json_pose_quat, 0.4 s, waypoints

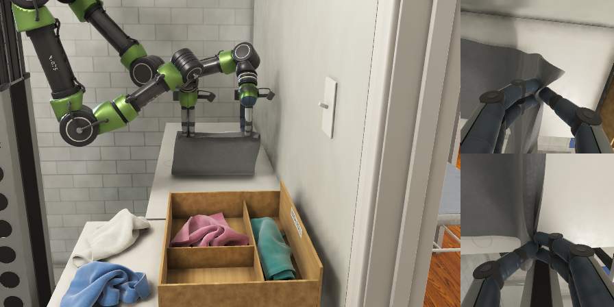R 464 -39 182, 0 5 -100, 0 -100 -5, 0, tips 0 -8 145, 12 5 147, -12 4 146. L 650 -46 183, 0 -1 -100, 0 -100 1, 0, tips 0 10 146, 12 -5 147, -12 -5 147. Base. Camera 494 -1484 602, 7 94 -32, 100 -7 1
{"right": {"position": [0.464, -0.039, 0.182], "rotation": [0.026, -1.000, -0.001, 0.001], "gripper": 0.000, "thumb": [0.000, -0.008, 0.145], "index": [0.012, 0.005, 0.147], "middle": [-0.012, 0.004, 0.146]}, "left": {"position": [0.650, -0.046, 0.183], "rotation": [0.005, 1.000, 0.002, 0.000], "gripper": 0.000, "thumb": [0.000, 0.010, 0.146], "index": [0.012, -0.005, 0.147], "middle": [-0.012, -0.005, 0.147]}, "base": [0.000, 0.000, 0.000]}

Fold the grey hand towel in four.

{"right": {"position": [0.464, 0.018, 0.183], "rotation": [0.015, -1.000, -0.001, 0.003], "thumb": [0.000, 0.023, 0.125], "index": [0.012, -0.021, 0.131], "middle": [-0.012, -0.020, 0.132]}, "left": {"position": [0.650, 0.011, 0.183], "rotation": [0.023, 1.000, 0.002, -0.002], "thumb": [0.000, -0.024, 0.124], "index": [0.012, 0.021, 0.132], "middle": [-0.012, 0.021, 0.131]}}
